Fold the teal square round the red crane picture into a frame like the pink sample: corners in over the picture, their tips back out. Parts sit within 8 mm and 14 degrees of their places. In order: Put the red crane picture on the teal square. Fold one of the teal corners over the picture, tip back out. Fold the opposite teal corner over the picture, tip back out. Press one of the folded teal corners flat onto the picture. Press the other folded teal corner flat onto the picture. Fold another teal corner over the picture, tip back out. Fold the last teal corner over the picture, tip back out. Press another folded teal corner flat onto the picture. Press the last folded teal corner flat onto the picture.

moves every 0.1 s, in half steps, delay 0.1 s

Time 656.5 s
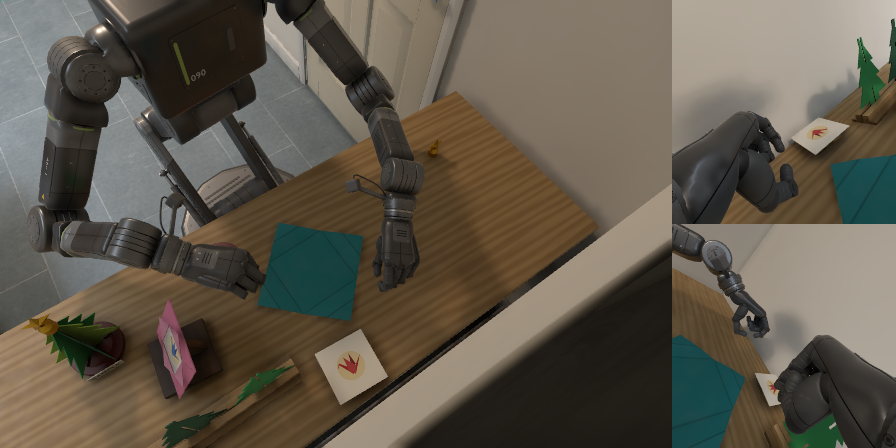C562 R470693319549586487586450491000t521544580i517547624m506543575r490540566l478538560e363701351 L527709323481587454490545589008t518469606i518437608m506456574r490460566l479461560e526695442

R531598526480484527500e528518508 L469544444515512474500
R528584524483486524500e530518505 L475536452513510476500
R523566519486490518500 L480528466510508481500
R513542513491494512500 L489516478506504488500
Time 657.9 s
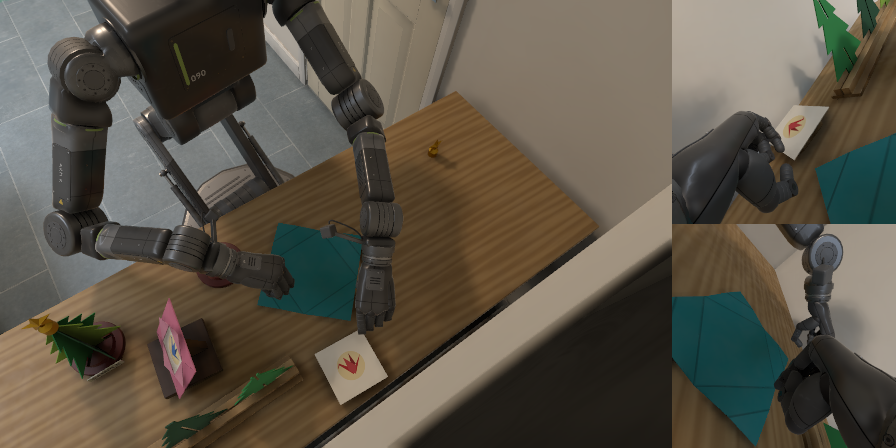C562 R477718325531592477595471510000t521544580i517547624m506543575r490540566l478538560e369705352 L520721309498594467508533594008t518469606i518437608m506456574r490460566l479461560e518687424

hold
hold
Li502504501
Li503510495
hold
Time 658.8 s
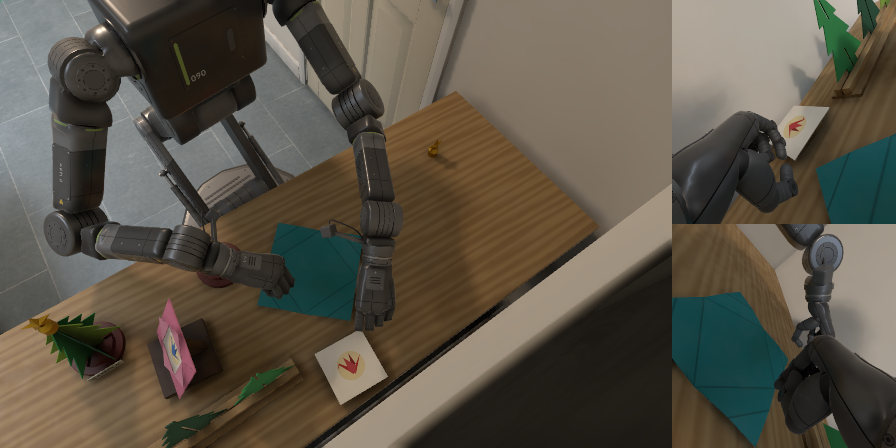C562 R477718325531592477595471510000t521544580i517547624m506543575r490540566l478538560e369705352 L520721309498594467508533594000t518469606i521453597m506456574r490460566l479461560e518687424

Li499507492
Li499506491
Li499506491
Li500505491
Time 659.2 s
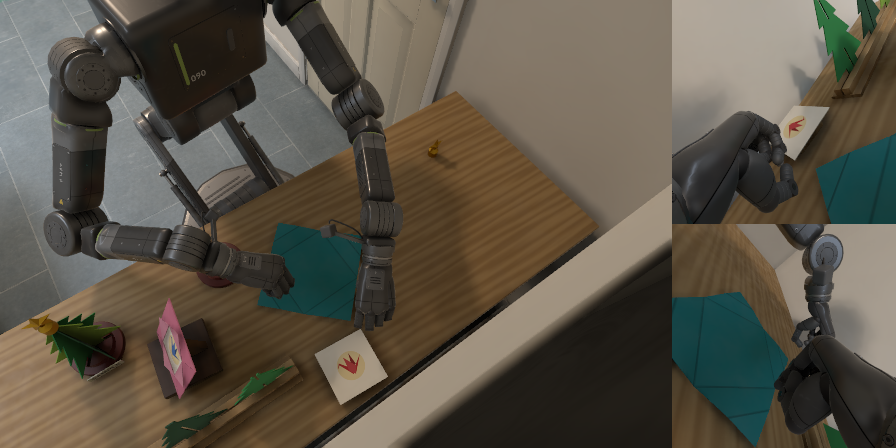C562 R477718325531592477595471510000t521544580i517547624m506543575r490540566l478538560e369705352 L520721309498594467508533594000t518469606i520461586m506456574r490460566l479461560e518687424

Li500504491
Li500503491
L498508500i500502492
L498524492500498500500i500500494
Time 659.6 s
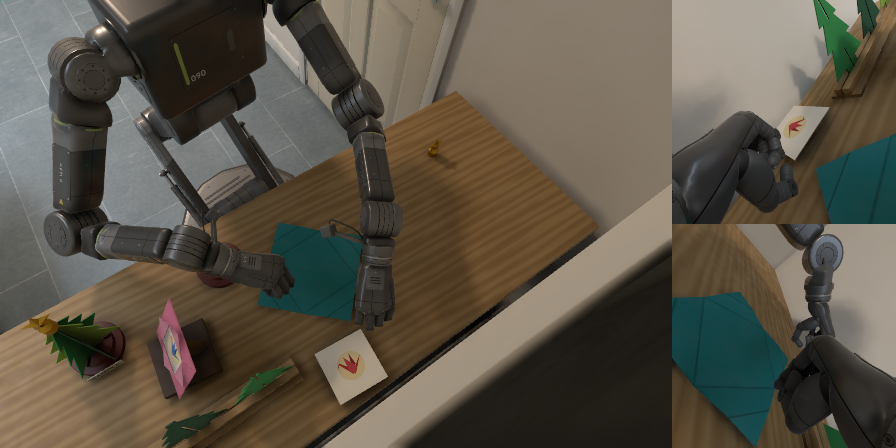C562 R477718325531592477595471510000t521544580i517547624m506543575r490540566l478538560e369705352 L520721309498594467508533594000t518469606i520465577m506456574r490460566l479461560e518687424

L496538484i500499496
L495540479500498500500i500498497e479486472
L496530474e482472467
L497516470e480462459
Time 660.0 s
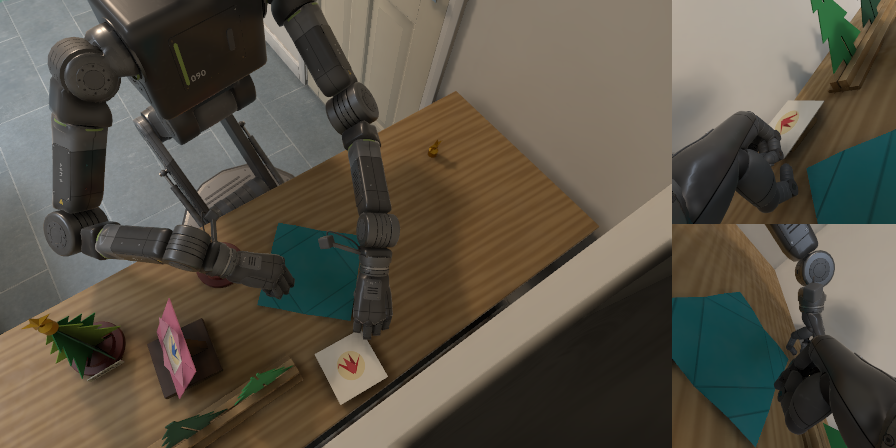C562 R477718325531592477595471510000t521544580i517547624m506543575r490540566l478538560e369705352 L519729304498595468507533594000t517469606i520464571m506456574r490460566l479461560e514685420

L499502467e471456453
L499496467e459450448
L500492473492498500500e472468467
L499486486480498501500e500504502
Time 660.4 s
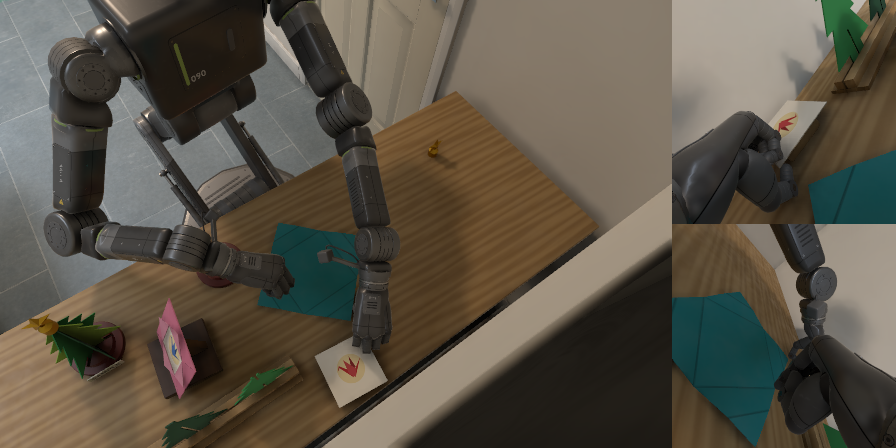C562 R477718325531592477595471510000t521544580i517547624m506543575r490540566l478538560e369705352 L519729298498594466507534594000t517470606i520464570m506456574r490460566l479460560e508676411

L500488498476500501500e517526523
hold
hold
hold
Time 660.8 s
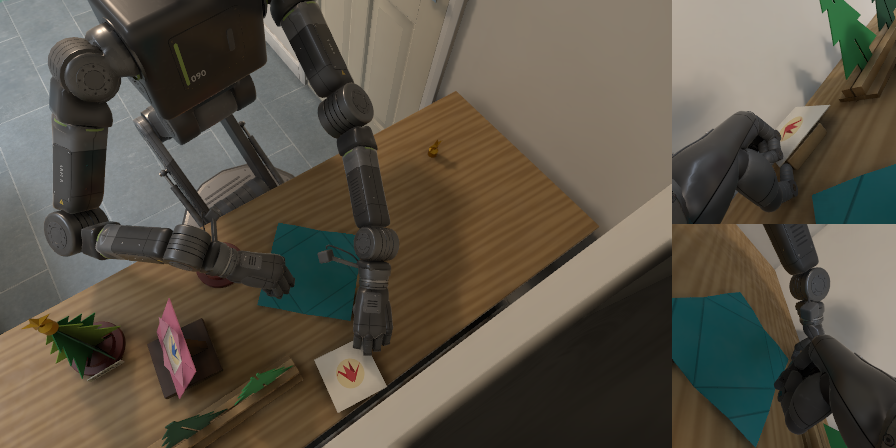C562 R477718325531592477595471510000t521544580i517547624m506543575r490540566l478538560e369705352 L519728297497590456506544590000t518470606i520464570m506456574r490460566l479460560e510680414

hold
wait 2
L501496504i500501505m499504501
hold
Lm500504502
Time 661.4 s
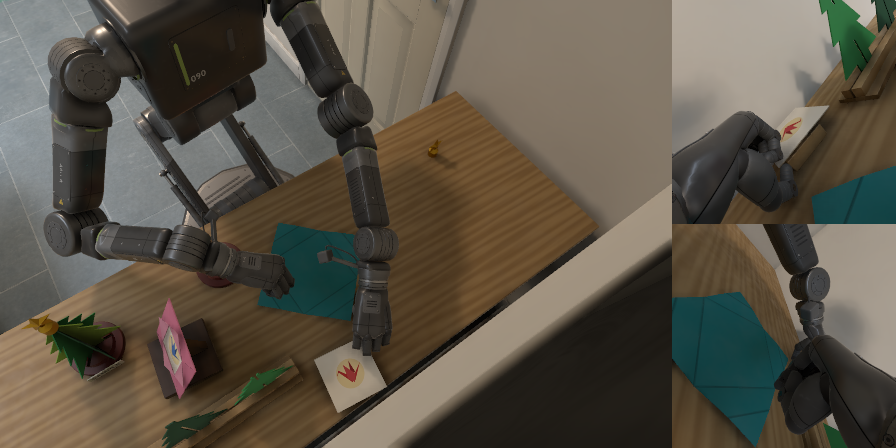C562 R477718325531592477595471510000t521544580i517547624m506543575r490540566l478538560e369705352 L519728297497590456506544590000t517469606i520464571m506457575r490460566l479460560e510680414

Li500502504m500503503
Li500502504m500502504
Li500502504m500502504
Li500501504m500502504
Li500501504m500502504
Li500501504m500501504
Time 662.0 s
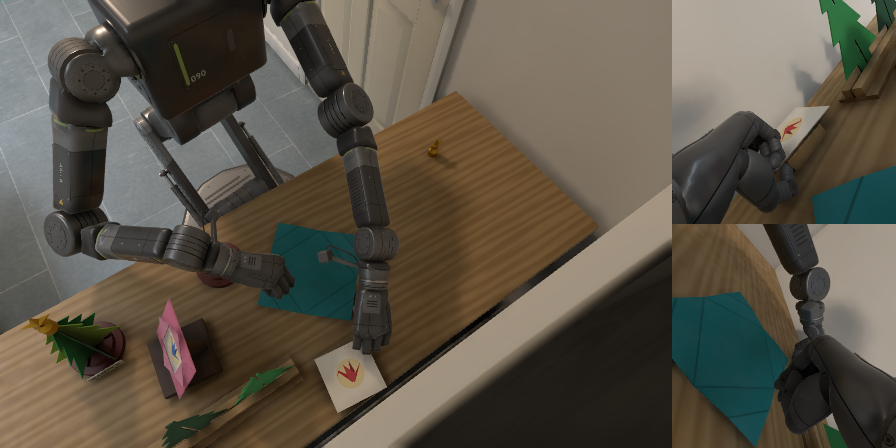C562 R477718325531592477595471510000t521544580i517547624m506543575r490540566l478538560e369705352 L519728297497590456506544590000t518469606i520468582m506464583r490460566l479461560e510680414

Li500501504m500501504
Li500501504m500501504
Li500500504m500501504
Li500500504m500501504
L498494502i500500504m500501504
L498490502i500500504m500501504
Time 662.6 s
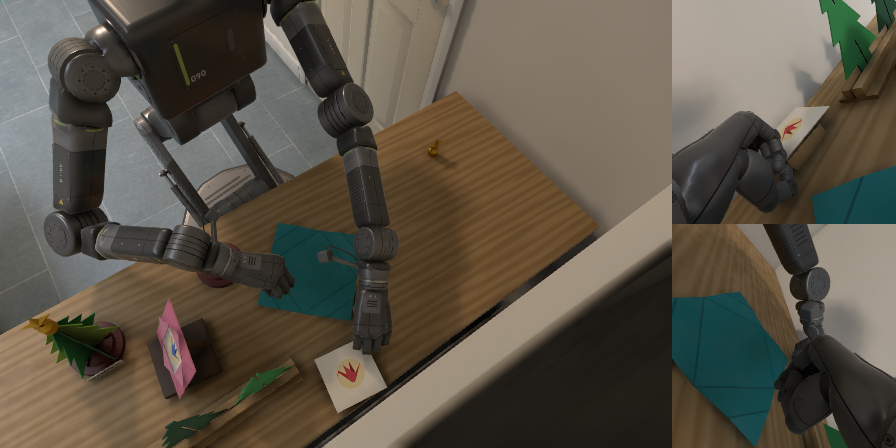C562 R477718325531592477595471510000t521544580i517547624m506543575r490540566l478538560e369705352 L519728297497590456506544590000t518469606i520469589m506466589r490460566l479461560e510680414

L500480502i500500504m500500505e513488505
L501466504i500500504m500500503e528482508
L501456504i500500504m500500501e535474508
L499456504i500499505e533468509
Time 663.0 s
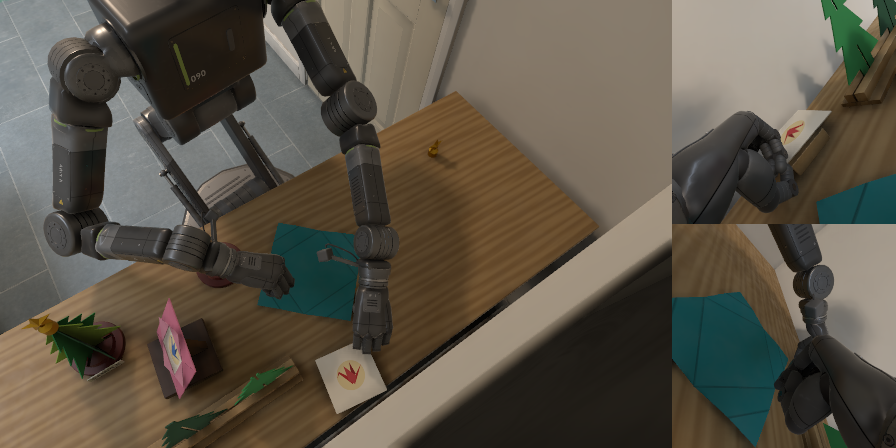C562 R477718325531592477595471510000t521544580i517547624m506543575r490540566l478538560e369705352 L519725296497590456506544590000t518470607i520469592m506466594r490460566l479461560e513678415

L499464504e526472504
L499478504i500498505
Li500498505
Li500498505
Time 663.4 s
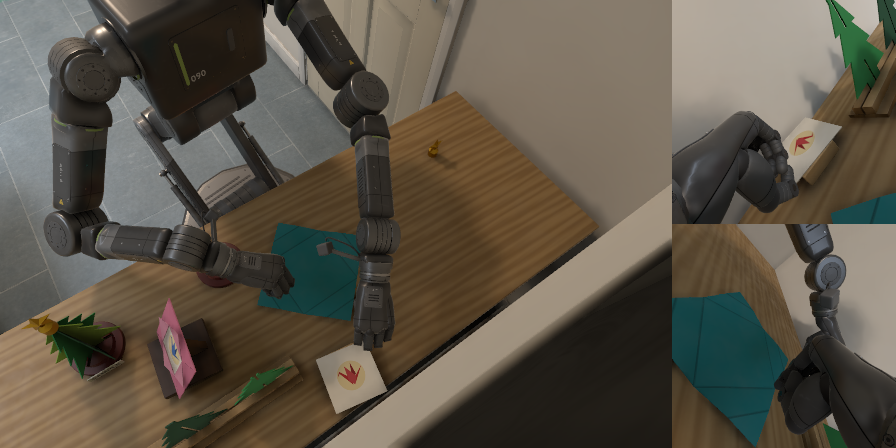C562 R477718325531592477595471510000t521544580i517547624m506543575r490540566l478538560e369705352 L519719297497590456506544590000t518471608i520470594m506466594r490460566l479461560e519673416

hold
Li500498506
hold
Li500497505
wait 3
Li500498503
Lt510493501i501484516m500496506r500500501
Lt533478498i504447529m499475526r500502514l501502505
Lt546460488i506410519m498424532r497476546l497493528
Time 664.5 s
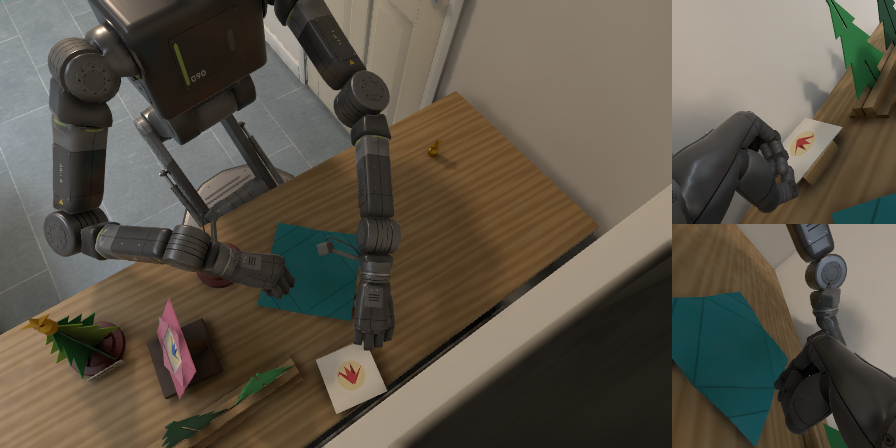C562 R477718325531592477595471510000t521544580i517547624m506543575r490540566l478538560e369705352 L519719297497590456506544590000t521470611i520467599m506464598r490460567l479461560e519673416

Lt540443472i506401499m499401511r493425548l488459543
Lt511444466i504439479m500413486r493396514l479424524
Lt493460474i501475484l481429501
Lt485478484i500491493r500471486l493459487
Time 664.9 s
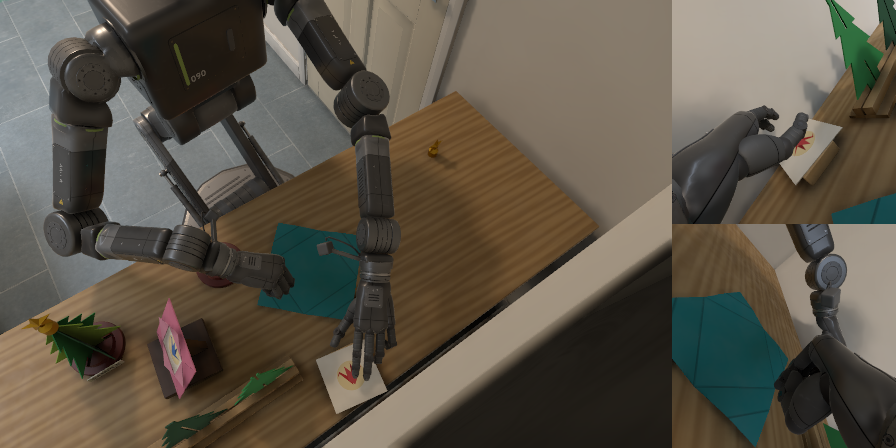C562 R477718325531592477595471510000t521544580i517547624m506543575r490540566l478538560e369705352 L519719297497590456506544590031t569409582i526366605m504360614r483376614l462407604e519673416

Lt491496498i497506506m500500499r500497497l500485489
Lt496514509i491536522m499542517r501521513l502502501
Lt492530514i491569526m500588502r504570510l507538513
Lt480542510i495578514m502594466r506593476l515573496
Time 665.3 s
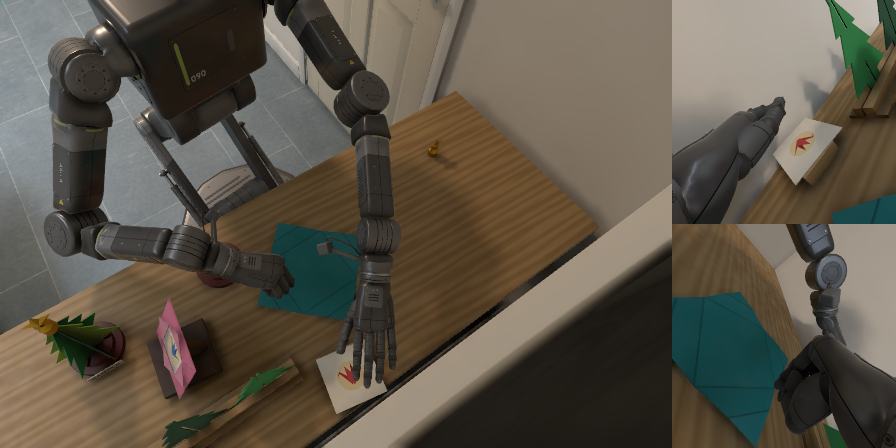C562 R477718325531592477595471510000t521544580i517547624m506543575r490540566l478538560e369705352 L519718297497590456506544590010t554404581i520382618m504377622r484373611l460385592e519673416

Lt470544498i499558501m503560454r506573451l516570468
Li500528496m502519464r503530453l506540457
Li500509498r501504479l505510472
Lt493506497i500502500m500500494r500500493
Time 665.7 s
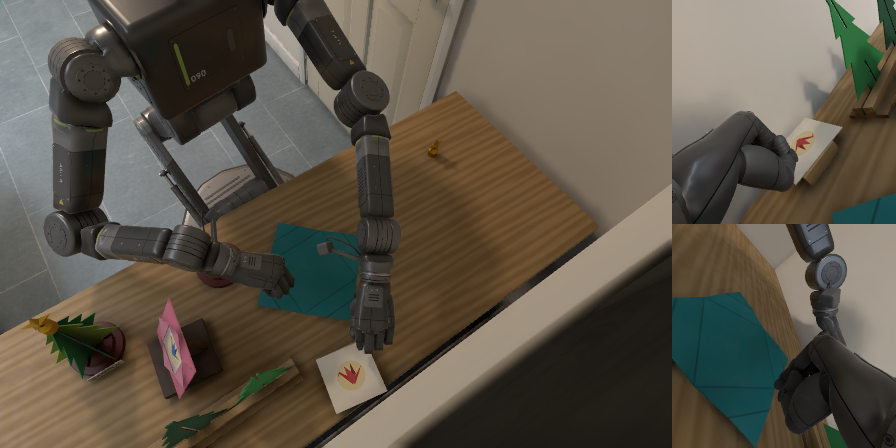C562 R477718325531592477595471510000t521544580i517547624m506543575r490540566l478538560e369705352 L519719297497590456506544590000t527452583i517449625m506456578r490460570l476462565e519673416

Ri500501500 Lt497502498l501500497
Rt500501508i499509503 Lt498502499r500500499
Rt498492529i497528504 Lt498501499
Rt496468543i497545503 Li500501500
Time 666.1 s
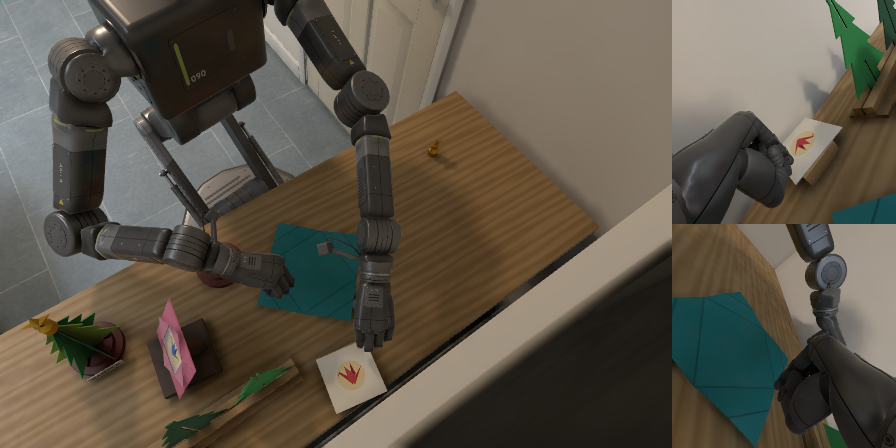C562 R477718325531592477595471510000t521544584i517550625m506543575r490540566l478538560e369705352 L519719297497590456506544590000t522455581i517452625m506456574r490460566l477462560e519673416

Rt495449534i499545499l501501500
Rt496454516i500536495
Rt498471501
Rt499488497
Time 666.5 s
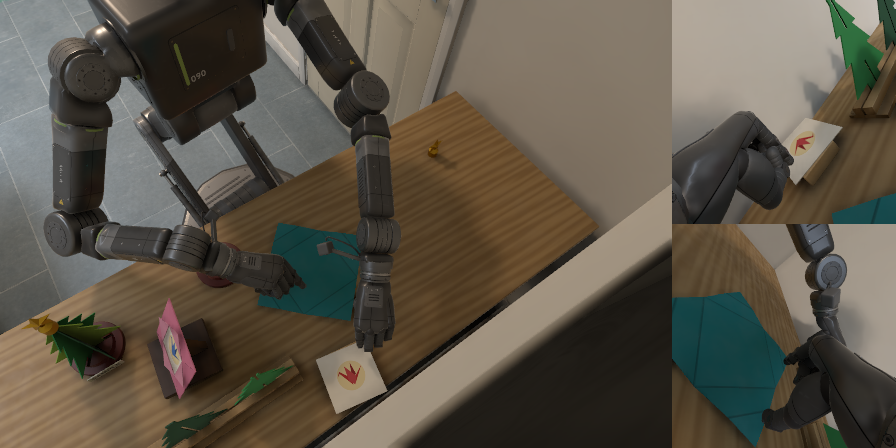C562 R477718325531592477595471510062t515495625i515600625m506543575r490540566l479539560e369705352 L519719297497590456506544590000t521456580i517452624m506456574r490460566l478462559e519673416

Rt500495499
Rt500501500i500499500
R502492500500502500500t500510502i500494502 L499494506500500498500
R503484495502504500500t500515501i500489501 L500490510500502498500
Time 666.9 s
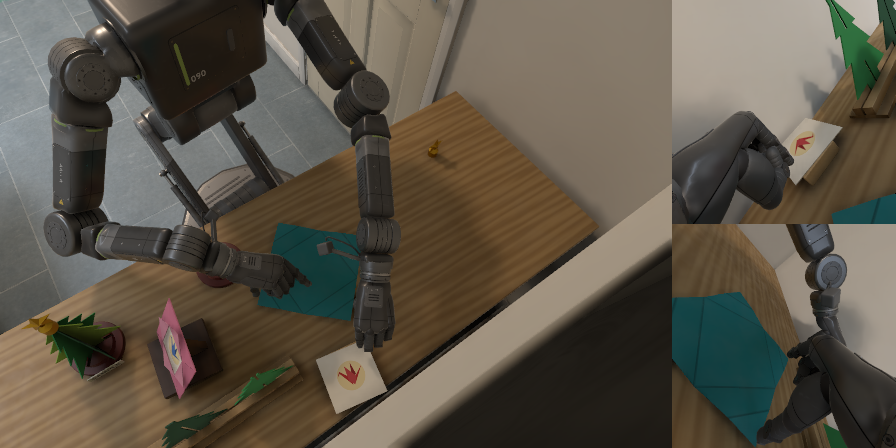C562 R477718325531592477595471510070t515488623i515605624m506543575r490540566l479539560e369705352 L519718297497590456506544590000t521456580i517452624m506456574r490460566l478462559e519673416

R506470490502510498500t500514497i500489500 L502484516501506496500
R509460486503514497500t500511493i500491497 L503480524501508496500
R512448481503518497500t500511486i500490490 L501474531503512493500
R513438476503520497500t501510486i501488483 L502470536504514491500
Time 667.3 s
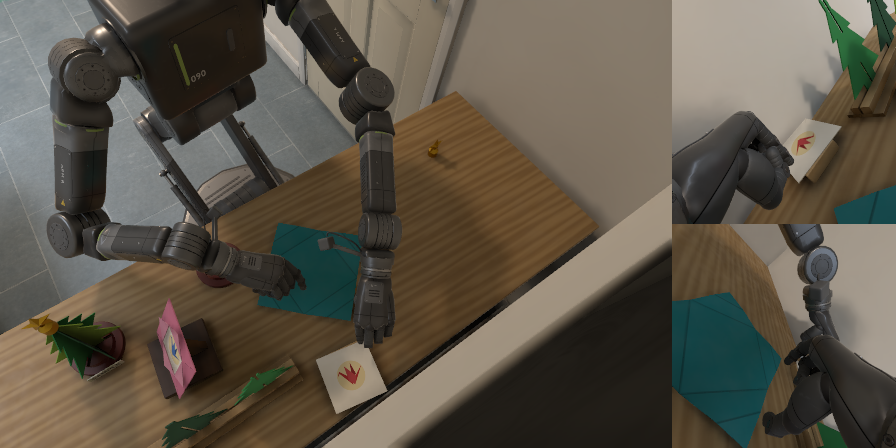C562 R478713323530592477595470503044t515507620i515589624m506543575r490540566l479539560e373705350 L519716300498590457511543590000t521456580i517452624m506456574r490460566l478462559e524672420

R515432474505522497500t501511489i501489485 L501464539504516489500
R517432474505524497500t501512494i501491491 L502462543504516489500
R518432471505524497500t501511498i501490498 L501464549504518489500
R518432469505526497500t501511499i501489500 L501468551506518490500
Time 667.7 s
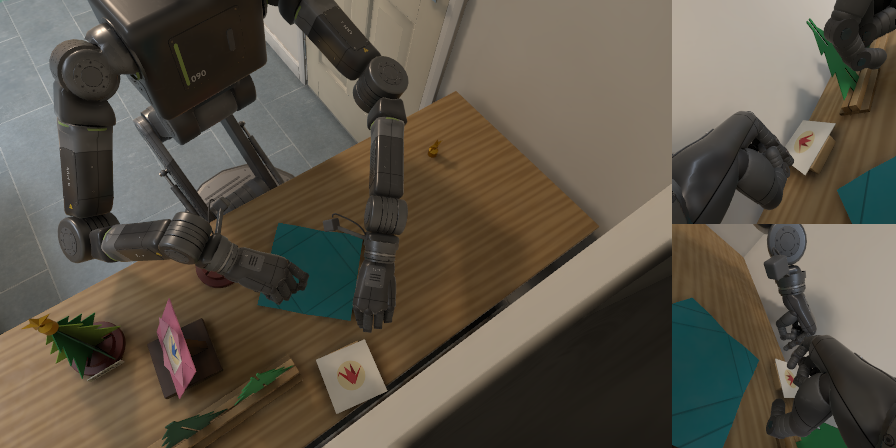C562 R481700317528593475594468487022t516522607i516574608m506543575r490540566l479539560e382703346 L520710307501591459523539589000t521456580i517452624m506456574r490460566l478462559e532669426

R519436467507528496500t500500499i500499499m500500499 L498474554506518490500
R522442462507532494500t500505498i501494497m500500497r500500498l500500498 L494482557504518489500
R526464459509536494500t500496500i501496500m500501500r499500500l500500499 L491494558504516491500
R525490457509538494500t500501501i500496501m500500501r500500501 L491504558504514491500
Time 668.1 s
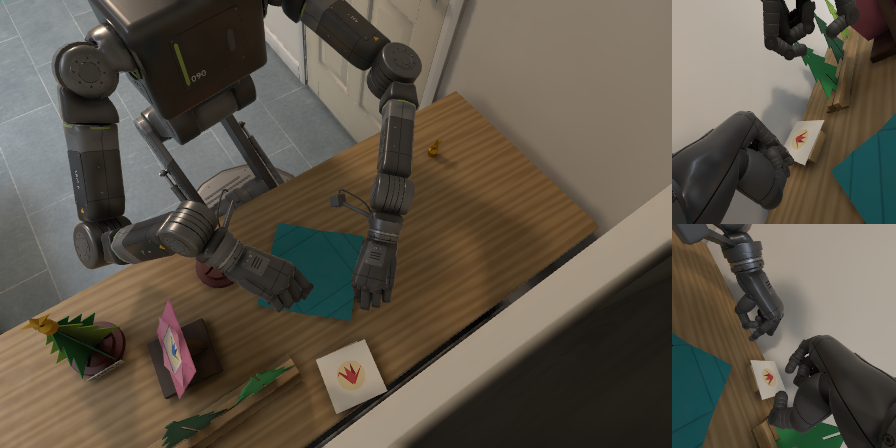C562 R485689310526593475588466468012t517528605i517567606m506543573r490540565l479539559e393700343 L519706317503592462537535586000t521456580i517453624m506456574r490460566l478462559e538667434

R524520460507534496500t501501501i500498502r500500501l500500501 L488514554505512493500e523498538
R523542464505530497500 L487520552503512493500
R520560471505526497500t500501499i500498499 L485524551503510495500
R515566478505522497500t501508497i502491496m500500498r500500498l501500498 L485526551503508495500
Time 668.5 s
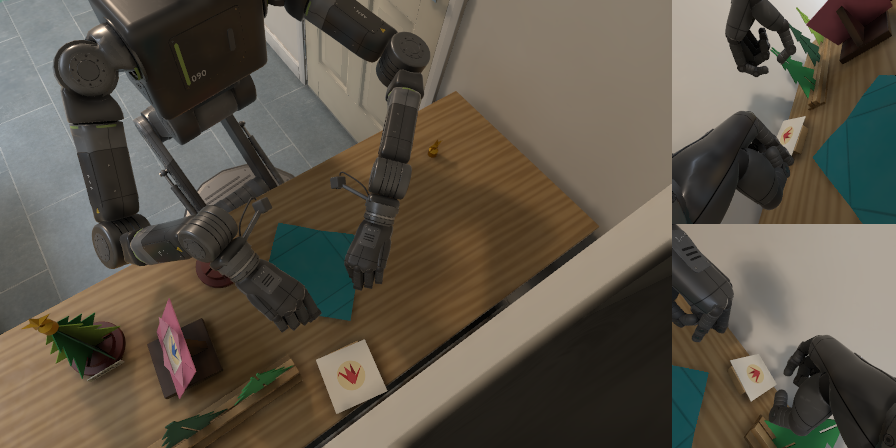C562 R489692302524594475579466449010t517529606i518564608m506543574r490540566l478539559e398701344 L518708326504593464544531584000t521456580i517453624m506456574r490460566l478462559e542667440

R512570479503518497500t500501500i500500499m500501500r500500501l501500500 L485526551503508495500
R512568481503516497500t500503499i500497499m500500499r500500499l500500499 L484526549501508496500
R512568481503516497500t500497501i499505502m500500501r500500501l500500501 L486526544501508496500
R512566483503516497500t500498501 L487524542501506496500
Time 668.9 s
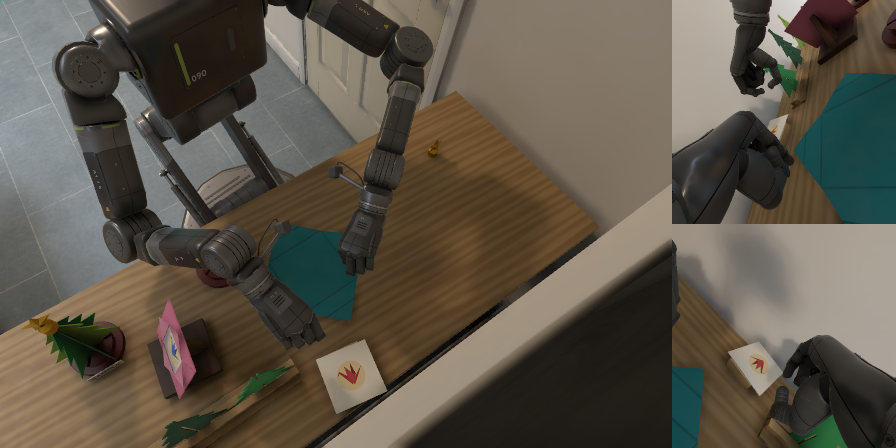C562 R493707297522594475570467437005t518532605i518560606m506544573r490540565l479539559e400707351 L515714337506593465550528582000t521456580i517453624m506456574r490460566l478462559e545670448

R511562483502516498500 L488520538503506497500
R509552488502514498500 L489516531502506498500
R508540490502510498500 L493512524502504498500
R505530493502506498500 L494510520
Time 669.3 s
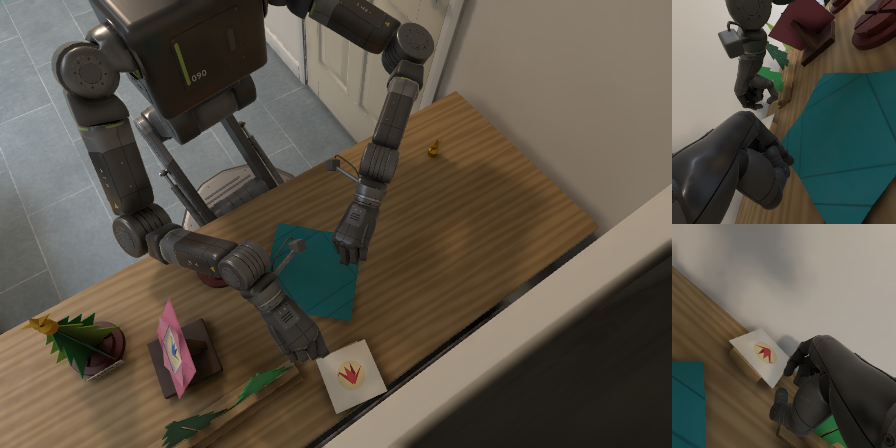C562 R495719294521595475563467429008t518530606i518564608m506544574r490540566l479539559e403709355 L513718343506594465554526580000t521456580i517453624m506456574r490460566l478462559e546672453

R501516496500504500500 L494506512502502500500
hold
L498498502
hold
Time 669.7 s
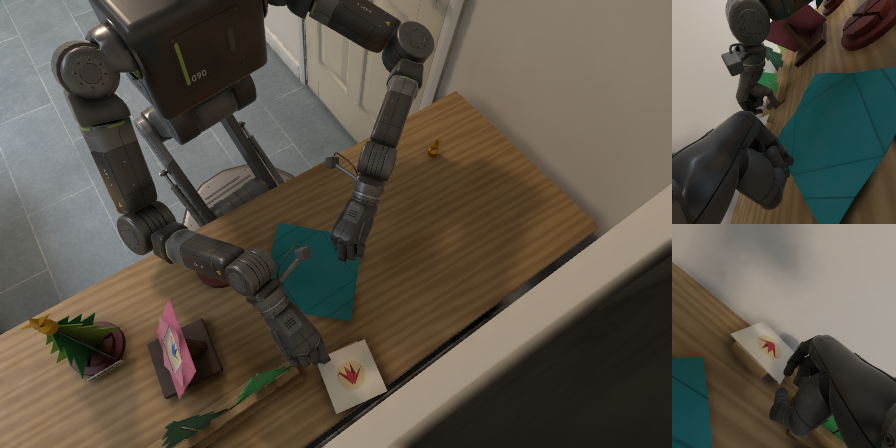C562 R495723293520595475561468428008t518530606i518564608m506544574r490540566l479539559e403710356 L512720345506594466555525579000t521456580i517453624m506456574r490460566l478462559e546672454

hold
Ri503494502
Ri503490494
Ri503490494
Ri501490493
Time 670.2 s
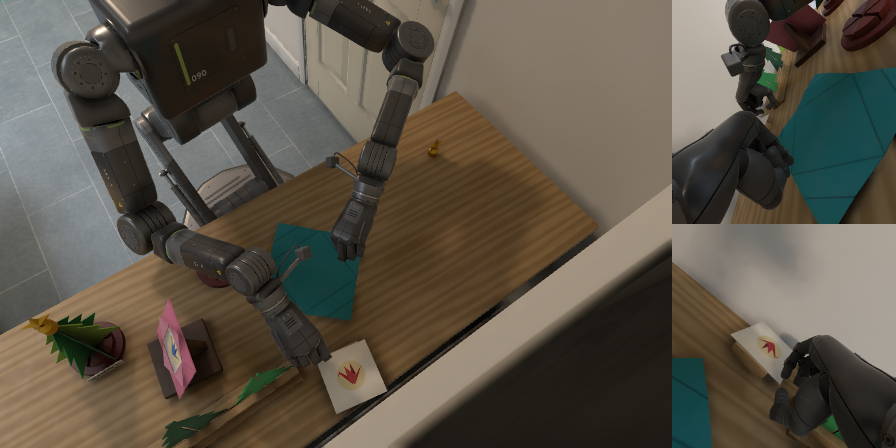C562 R495723293520595475561467428004t518530606i521555603m506544574r490540566l479539559e403710356 L512720345506594466555525579000t521456580i517453624m506456574r490460566l478462559e546672454

Ri500491493
Ri500492492
Ri499492492
Ri499493491
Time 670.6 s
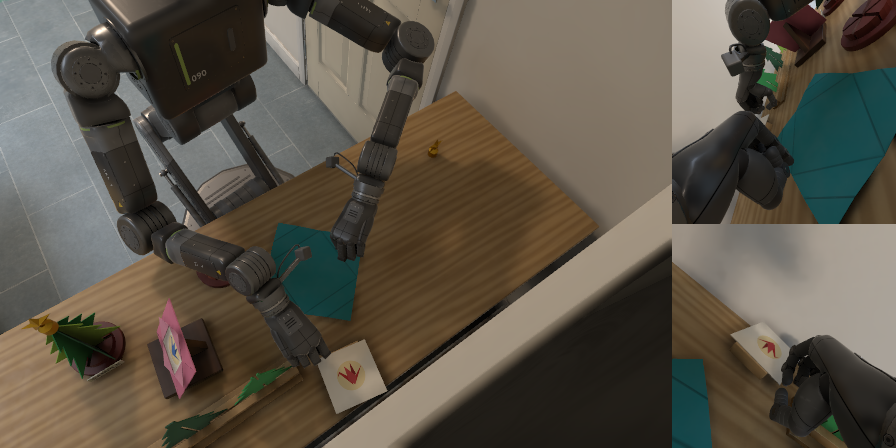C562 R495723293521595475561467428000t518530606i521544595m506544574r490540566l479539559e403710356 L512720345506594466555525580000t521456580i517453624m506456574r490460566l478462559e546672454

Ri499494491
Ri499495491
Ri500495491
Ri500496491
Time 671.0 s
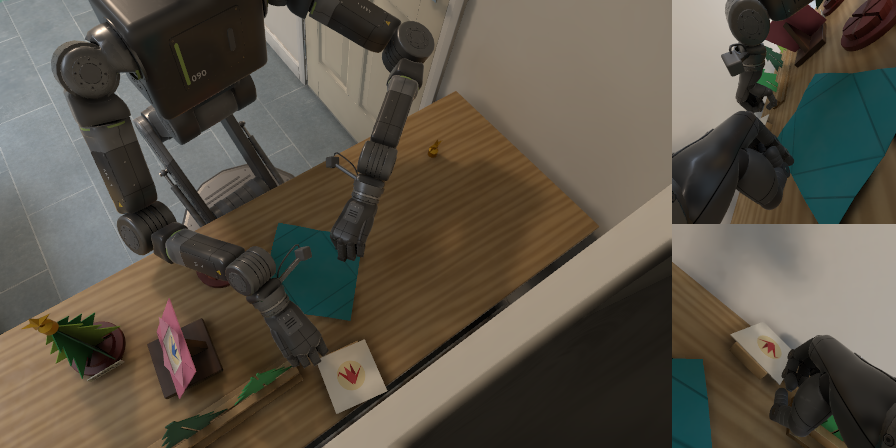C562 R495723293521595475561467428000t518530606i520537583m506544574r490540566l479539559e403710356 L512720345506594466555525580000t521456580i517453624m506456574r490460566l478462559e546672454

Ri500497491
R502506498i500499493
R506522492502500498500i500500494
R509536488i500501496
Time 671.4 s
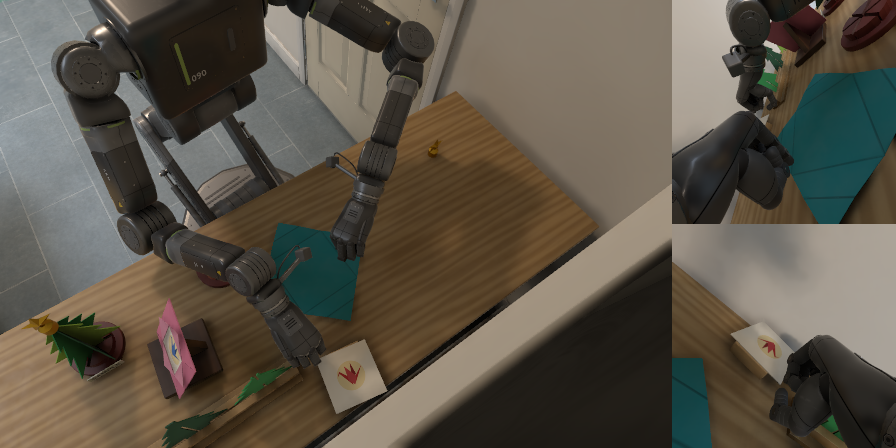C562 R496724293521595475561467428000t518530606i520534574m506544574r490540566l479539559e403710356 L512720345506594466555525580000t521456580i517453624m506456574r490460566l478462559e546672454

R512538483i500502497
R516528480
R521514477
R521504475
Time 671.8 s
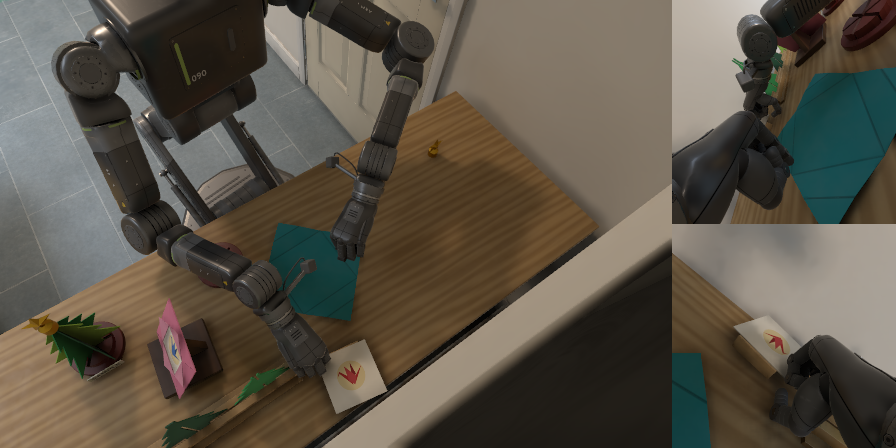C562 R498730289521595476561468427000t518530606i520536570m506544574r490540566l479539559e406710356 L512720345506594466555525580000t521456580i517453624m506456574r490460566l478462559e546672454

R521496475
R516494480493500495500
R509488488485500487500
R503488495482500484500
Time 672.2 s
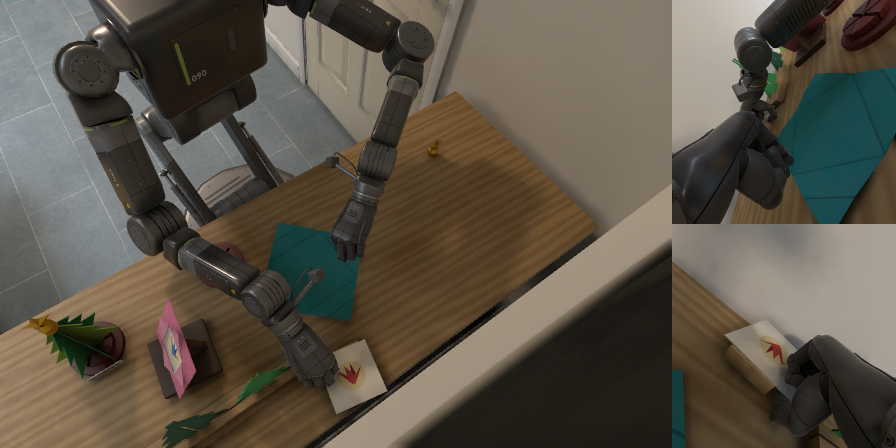C562 R503730284524593472560463429000t518530606i520537570m506544574r490540566l479539559e410707355 L512720345506594466555525580000t521456580i517453624m506456574r490460566l478462559e546672454

R498490500487500489500
hold
hold
R500498502
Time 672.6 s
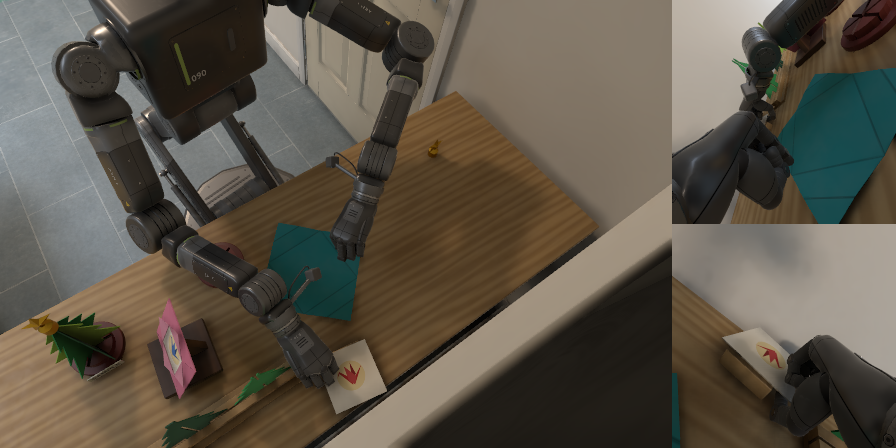C562 R503729284529590466558456431000t518530606i520537570m506544574r490540566l479539559e408709357 L512720345506594466555525580000t521456580i517453624m506456574r490460566l478462559e546672454

Ri500498504m499495501
Ri500499504m500496501
Ri500499504m500496502
Ri500499504m500498504
Ri500498504m500498504
Ri500498504m500498504
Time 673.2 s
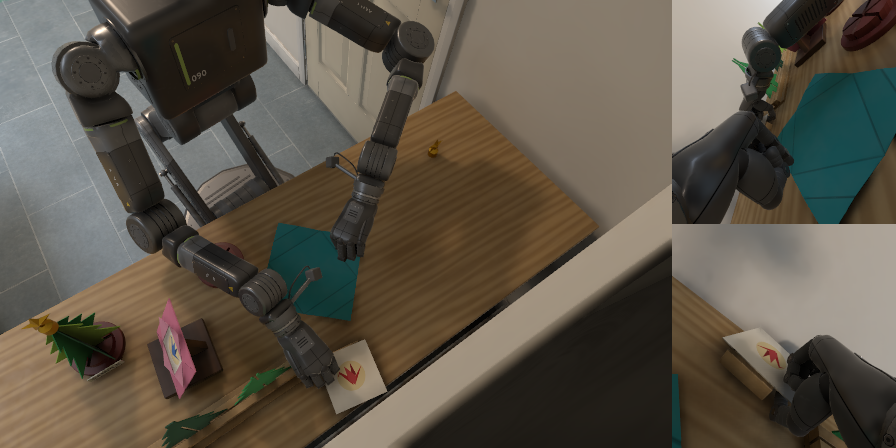C562 R503729284529590467558456431000t518530606i520535575m506539577r490540566l479539559e408709357 L512720345506594466555525580000t521456580i517453624m506456574r490460566l478462559e546672454

Ri500499504m500498504
Ri500499504m500498504
Ri500499504m500499504
Ri500499504m500499504
Ri500499504m500499504
Ri500499504m500499504
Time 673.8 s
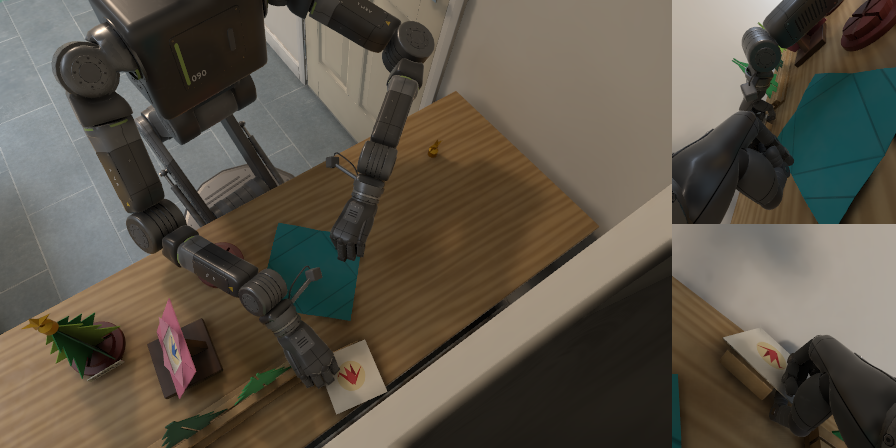C562 R503729284529590467558456431000t518530606i520532584m506535585r490540566l479539559e408709357 L512720345506594466555525579000t521456580i517453624m506456574r490460566l478462559e546672454

Ri500499504m500499504
Ri500500504m499499504
R498494500i500500504m499500505
R498490500i500500505m499500505
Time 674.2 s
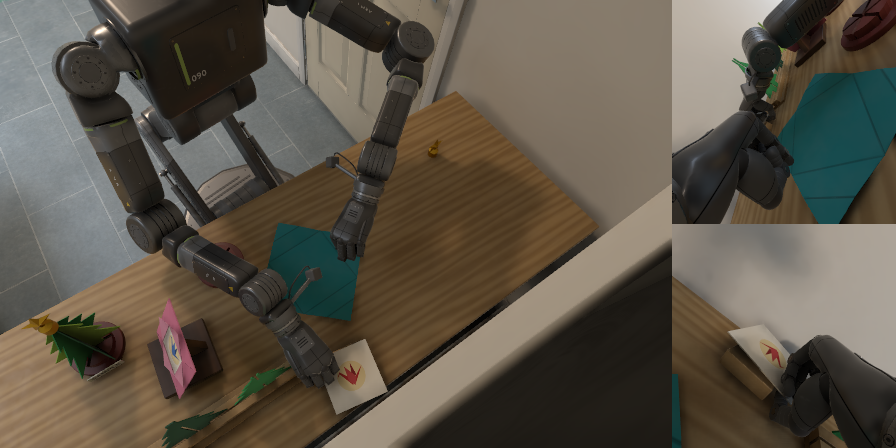C562 R503729284529590467558456431000t518530607i520531589m506534590r490540566l479539559e408709357 L512720345506594466555525580000t521456580i517453624m506456574r490460566l478462559e546672454

R500480502i499501505m500500505
R500468502500500502500i499501505m501500505
R500458502i499502505
R498454500i500502505m502501502
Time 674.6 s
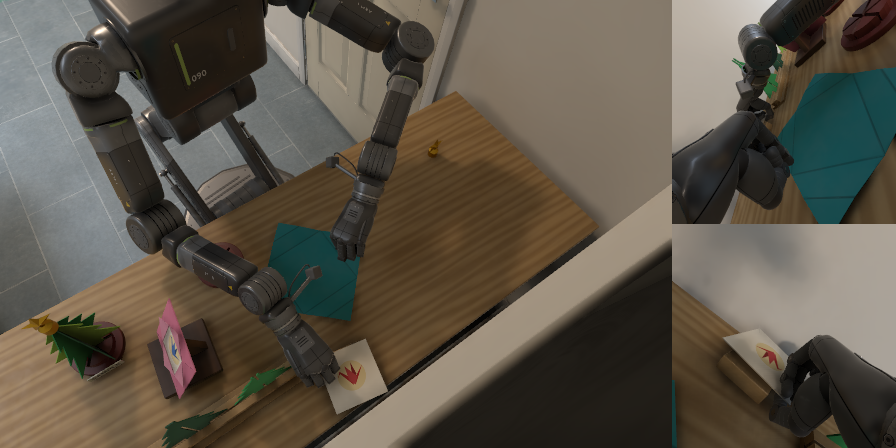C562 R503726284529590467558456431000t518529608i519531593m505533595r490540566l479539559e409709356 L512720345506594466555525580000t521456580i517453624m506456574r490460566l478462559e546672454

R498464500i500502505m501501499
R498478500
hold
Ri502501504m498499497
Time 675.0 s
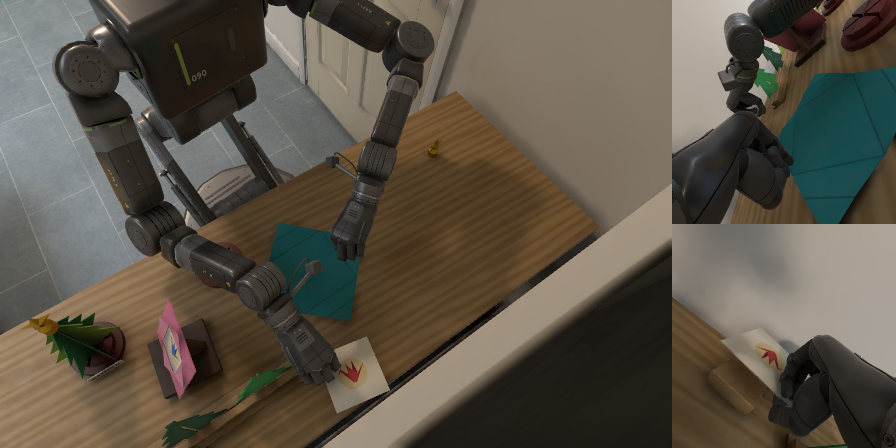C562 R503719284528590467558456431000t518528608i519531595m507534595r490540566l479539559e409707354 L512720345506594466555525579000t521456580i517453624m506456574r490460566l478462559e546672454

Ri502501505m498499496
R497496503m498499495
R487486513500498500500i501502506m498499497 L498498500498500498500
R471476527502494502500i500504507m500500501 L498498500498498498500
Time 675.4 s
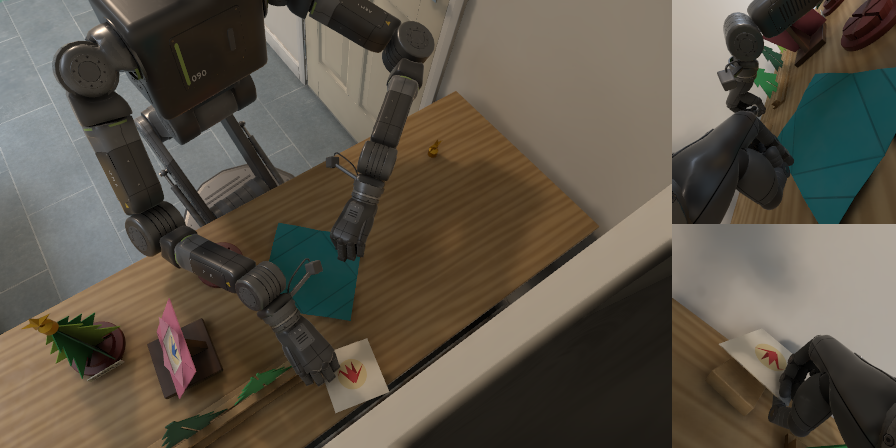C562 R503719284528590467558457431000t518528609i521530596m505533590r490540566l479539559e408707354 L512720345506594466555525579000t521456580i517453624m506456574r490460566l478462559e546672454

R451470548502490502500i499505507m501500503
R437472566502486502500 L496496501500498498500
R433486585503484503500 L496498501498498498500
R437500594503484503500 L494498501498496498500
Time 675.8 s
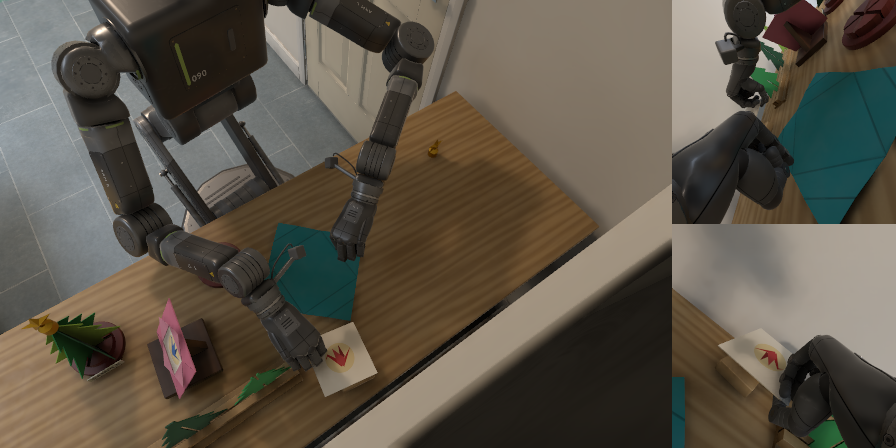C562 R495715292529591469562458434000t518527609i520531596m505533593r490540566l479539559e400710355 L512720345508593465555525580000t521456580i517453624m506456574r490460566l478462559e546672454

R450516604505486503500 L496498501498496498500
R461526607505488503500 L498496500498496498500
R472532613505488503500 L498498500
R479534614502490502500 L498498500
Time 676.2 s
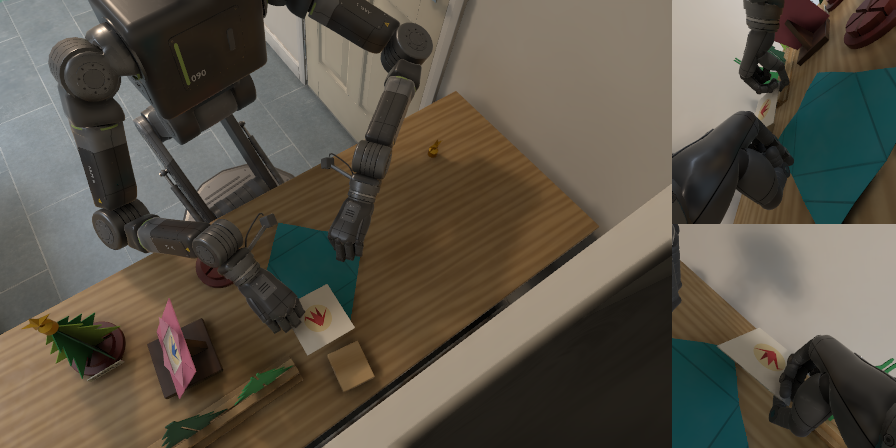C562 R484718313530592475570461440000t517527609i519531596m505533593r490540566l479539559e384716365 L511720345510593464553526581000t521456580i517453624m506456574r490460566l478462559e545674454

R486532610502490502500e465520555 L498498500498498500500
R493528604502492502500e475518553
R498522582502494502500 L498498502
R499514560
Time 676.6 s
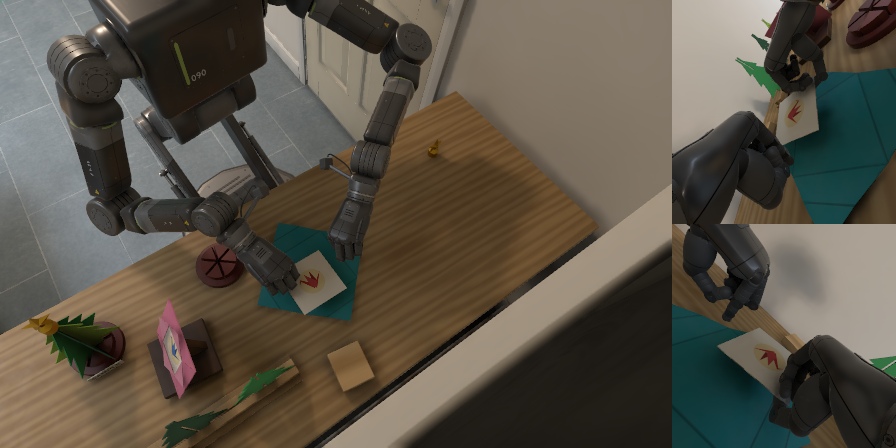C562 R482723332531592477573462444000t517527609i519531596m505533593r490540566l479539559e379719373 L511720345510593463552527581000t521456580i517453624m506456574r490460566l478462559e545674454

R499506531500498500500
hold
hold
hold
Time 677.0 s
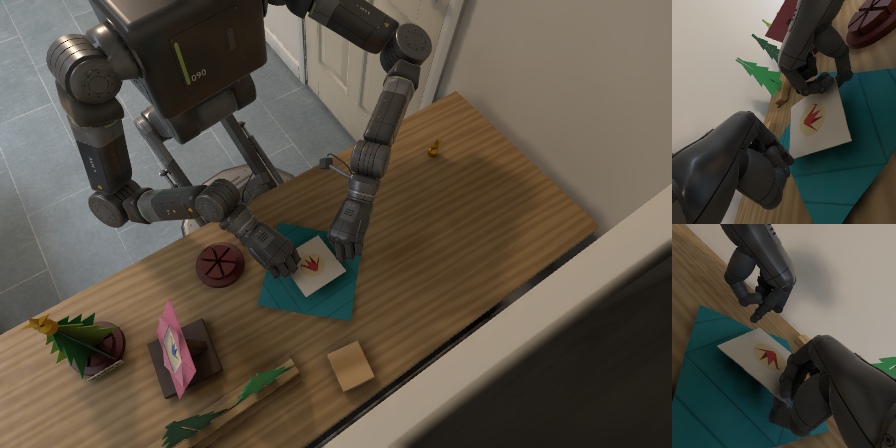C562 R482726340531593478574462445000t517527609i519531596m505533593r490540566l479539559e377721378 L511720345510592463552527581000t521456580i517453624m506456574r490460566l478462559e545674455

hold
hold
R500500500
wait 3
R498506500505502505500 L484502493
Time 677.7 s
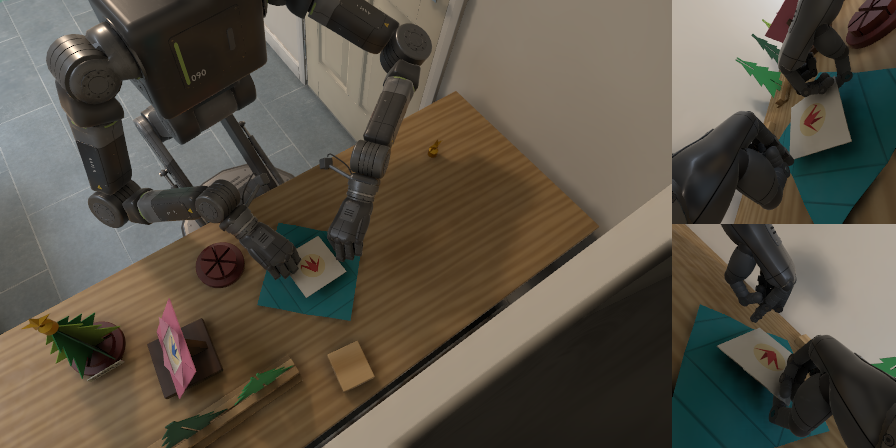C562 R482726340531593478574462445000t517527609i519531596m505533593r490540566l479539559e378721378 L511720345510592463552527581000t521456580i517453624m506456574r490460566l478462559e545674455

R500512500510502508500 L470508486500498498500
R500518500512502509500 L463524482
R500518500510502508500 L470538484
R498512500 L482540492502500500500
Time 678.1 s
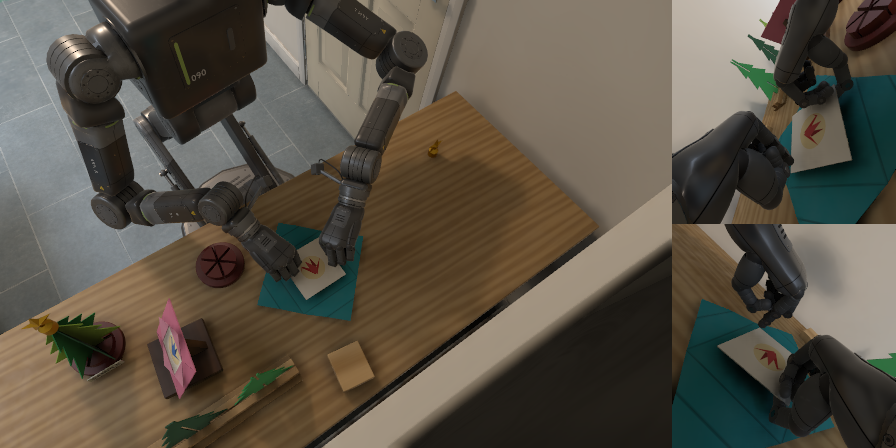C562 R482729340525596484575470441000t517527609i519531596m505533593r490540566l479539559e380721377 L505724342511592463551526582000t521456580i517453624m506456574r490460566l478462559e542678451

L493528497
L498514500
L498504502
Ri500503505m501501501 Li500499500
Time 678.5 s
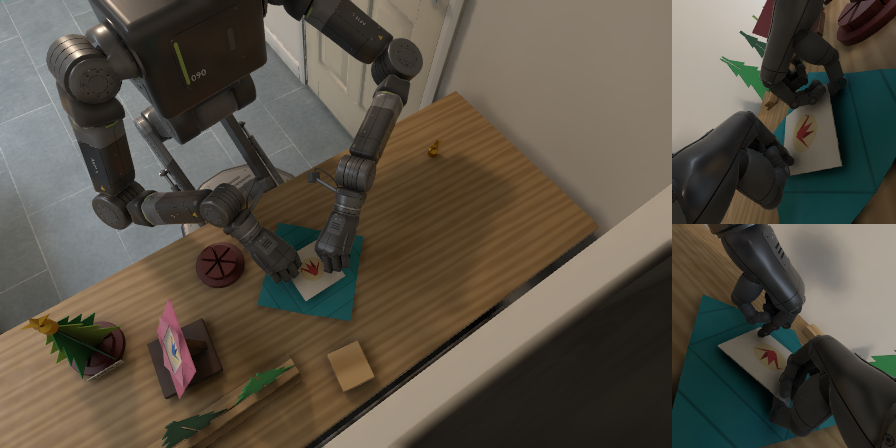C562 R481730340525596485575471441000t517527609i519531596m505533593r490540566l479539559e380721377 L505727341511592463552526582000t521456580i517453624m506456574r490460566l478462559e541680450

Ri500503506m501502502
Ri500504507
Rt500501499i500502504m500501501 L500504502i500498501
Rt501500500i501500500m500499499 L501508504i500499501e502496500
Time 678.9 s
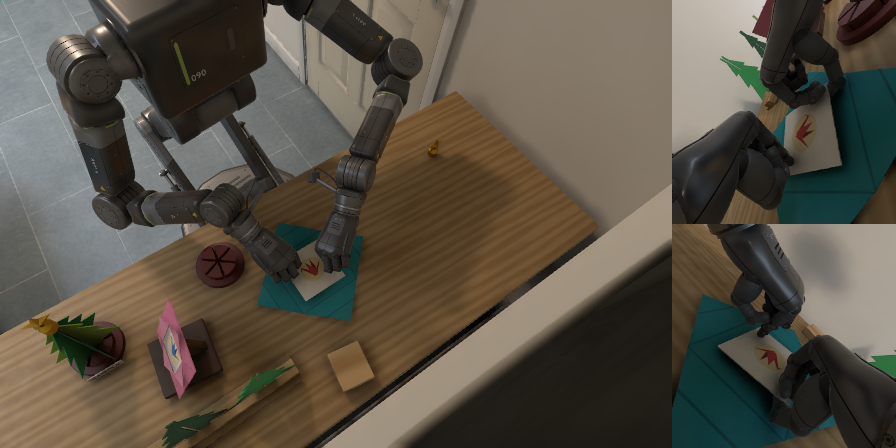C562 R481730340525596485575471441000t517527609i519531596m506535594r490540566l479539559e380721377 L505728341511592463552526582000t521456580i517453624m506456574r490460566l478462559e541680450

R498496502t500499500i500501501 L501512504i499497501
R497494503t500498499i500502501 L501516504
R492492508t500498500i500503502 L501518504i500498500
R484492512502500500500t500498499i501504502m499500499 L501520504i500498501
